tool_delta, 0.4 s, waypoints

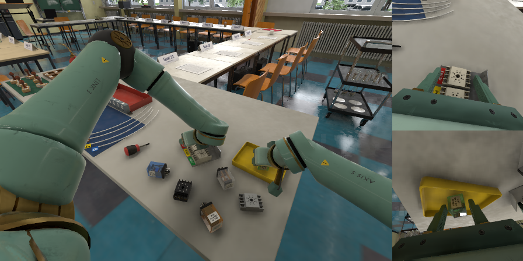R 222 424 387, 4 80 60, -100 -2 9, 50. L -16 432 511, -29 69 66, 92 1 40, 76. Camera 455, 0 61 79, 100 0 0

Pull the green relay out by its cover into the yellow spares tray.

R486501439500500500500 L520500442
